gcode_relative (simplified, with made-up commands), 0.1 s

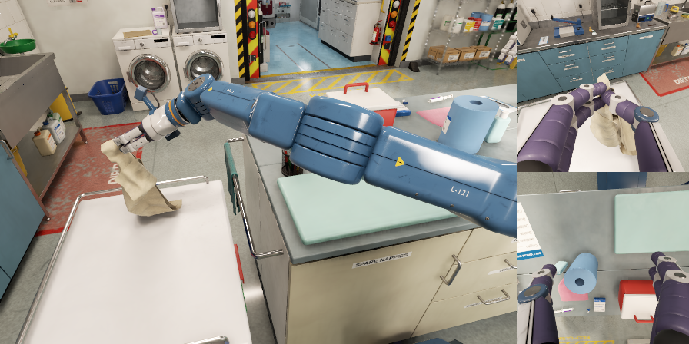R 547 -225 422, 0 0 -100, 0 100 0, 126, tips 0 -75 146, 12 74 147, -12 74 147. L 506 867 333, 24 86 -46, 95 -31 -9, 0, tips 0 7 146, 12 -3 146, -12 -3 148. Camera -136 678 676, 79 -15 -59, -21 -98 -3

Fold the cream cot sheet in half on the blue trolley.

T2 G91 G1 X-12.3 Y4.0 Z-7.4 A-0.1 B2.4 C1.6 S0.0
